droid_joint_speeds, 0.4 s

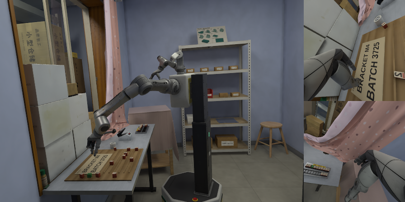R joints 87 90 -42 133 -85 92 -114, 407 -239 484, 0 0 -100, 100 0 0, 104, tips 9 -10 133, 25 112 135, 7 113 135, -11 113 131. L joints 14 101 -54 74 163 -30 -93, 418 782 106, 11 22 -97, -90 44 -1, 16, tips 15 -28 134, 16 -74 135, 7 -47 80, -11 -43 71. Torso joints 732. Base. Camera -474 1725 598, 43 -89 -14, -90 -42 -7

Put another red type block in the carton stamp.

[-0.02, 0.01, 0.00, 0.01, -0.01, -0.02, 0.00, 0.00, 0.000, 0.000, 0.000, 0.000, 0.000, 0.000, 0.000, 0.000, 0.000, 0.000, 0.000, 0.000, -0.14, -0.59, 0.67, -1.03, -0.87, -0.30, 0.62, 0.84, 0.000, 0.000, 0.000, 0.000, 0.000, 0.000, 0.000, 0.000, 0.000, 0.000, 0.000, 0.000, 0.005, 0.000, 0.000, 0.000]
